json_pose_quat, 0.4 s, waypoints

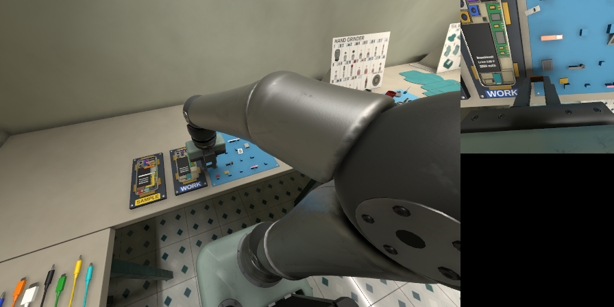R 328 88 45, 0 0 -100, 2 -100 0, 21. Camera 5 124 485, 61 -22 -76, -33 -94 0
{"arm": {"position": [0.328, 0.088, 0.045], "rotation": [0.002, 1.000, 0.010, 0.001], "gripper": 0.021}}

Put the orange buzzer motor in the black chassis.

{"arm": {"position": [0.328, 0.179, 0.035], "rotation": [-0.002, 1.000, 0.002, 0.001], "gripper": 0.018}}
